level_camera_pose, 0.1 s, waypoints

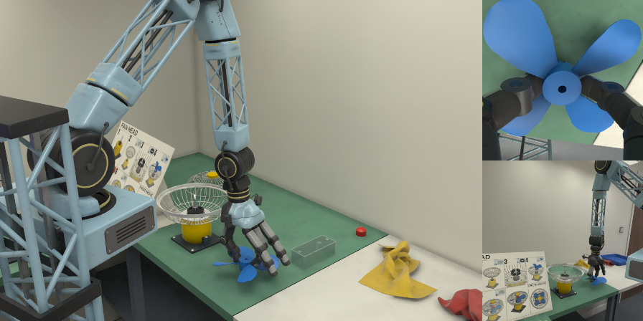R 1 750 1239, 9 99 -6, 81 -11 -58, 33, tips 0 -31 176, 30 108 170, 0 26 178, -30 106 171. Base. Camera 807, -1 35 94, 100 2 0
R500687560509599494581489442033t500500500i500500500m500500500r500500500 B500500500

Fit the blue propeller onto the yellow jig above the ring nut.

R500676560510599494587488452020t500513496i500492505m500481494r500494503 B501500500
